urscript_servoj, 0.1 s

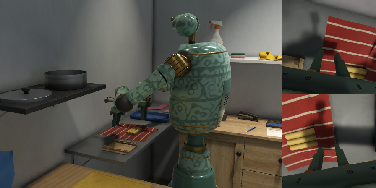R joints 49 23 -73 108 89 -122 117, 369 -71 84, 7 -2 -100, 1 -100 2, 31. L joints 52 29 -71 98 74 -103 95, 468 122 77, 24 0 -97, 0 -100 0, 31. Torso joints 419. Base. Camera -454 1641 652, 43 -88 -21, -90 -44 0
servoj([0.8555, 0.4063, -1.2685, 1.8904, 1.5492, -2.1379, 2.0392]) # right
rq_move(184) # right
servoj([0.9106, 0.5037, -1.2309, 1.7177, 1.2976, -1.8000, 1.6585]) # left
rq_move(184) # left
set_torso([0.419])
set_base([0.000, 0.000, 0.0000])

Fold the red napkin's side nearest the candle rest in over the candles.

servoj([0.8529, 0.3267, -1.3478, 1.9130, 1.5906, -2.1782, 2.1906]) # right
servoj([0.9363, 0.4647, -1.2020, 1.5643, 1.2556, -1.7077, 1.5156]) # left
